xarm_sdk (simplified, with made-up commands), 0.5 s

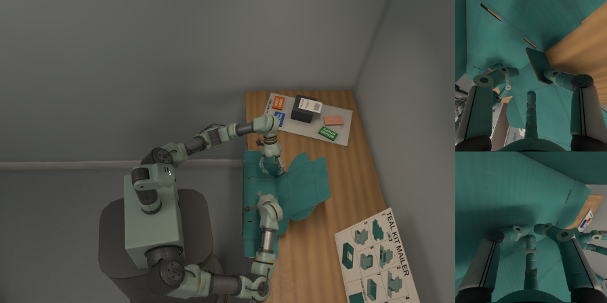R 482 150 871, 12 64 -76, 46 64 61, 11, tips 0 -12 145, 12 7 147, -12 7 147. L 544 258 937, 8 -47 -88, 54 76 -36, 49, tips 0 33 146, 28 -16 147, -28 -16 147. Base. Camera 180 -570 2356, 10 56 -82, 98 -17 0
right.set_servo_cartesian([482.0, 150.5, 871.4, 141.1, -12.6, 154.2])
right.set_gripper_position(63)
right.move_thumb(0.0, -11.9, 145.1)
right.move_index(12.3, 6.8, 146.7)
right.move_middle(-12.0, 6.9, 146.7)
left.set_servo_cartesian([543.6, 257.5, 937.4, -157.7, 18.4, 152.0])
left.set_gripper_position(294)
left.move_thumb(0.0, 32.9, 146.4)
left.move_index(28.2, -15.8, 146.8)
left.move_middle(-28.2, -15.8, 146.8)
base.move(0.0, 0.0, 0.0)

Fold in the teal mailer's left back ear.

right.set_servo_cartesian([480.6, 149.4, 860.5, 141.8, -12.8, 154.0])
right.set_gripper_position(161)
right.move_thumb(0.0, -36.8, 152.4)
right.move_index(12.2, 7.2, 146.0)
right.move_middle(-12.0, 7.1, 146.7)
left.set_servo_cartesian([548.2, 210.5, 936.1, -161.0, 6.6, 154.8])
left.set_gripper_position(285)
left.move_thumb(0.0, 30.4, 146.0)
left.move_index(28.3, -15.9, 146.7)
left.move_middle(-28.4, -15.8, 146.8)
base.move(0.0, -0.2, 0.0)
